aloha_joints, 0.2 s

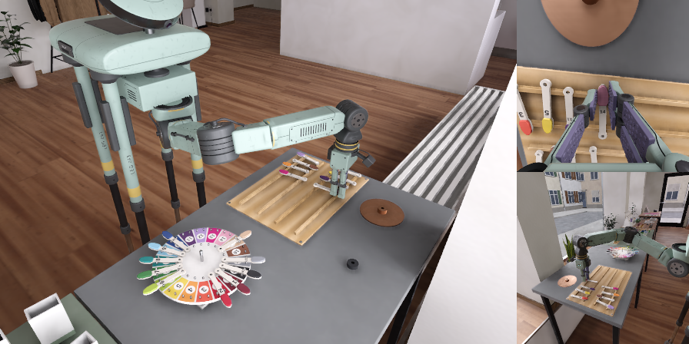R joints 18 108 -89 86 -72 92 56, 723 249 37, 0 0 -100, 22 -98 0, 17. Torso joints 551. Base. Camera 1204 -535 690, -61 57 -55, 68 73 -1
[0.318, 1.890, -1.548, 1.506, -1.253, 1.612, 0.980, 0.14, 0.551, 0.000, 0.000, 0.000]

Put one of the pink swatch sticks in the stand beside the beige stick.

[0.346, 1.907, -1.523, 1.517, -1.236, 1.633, 0.939, 0.10, 0.551, 0.000, 0.000, 0.000]
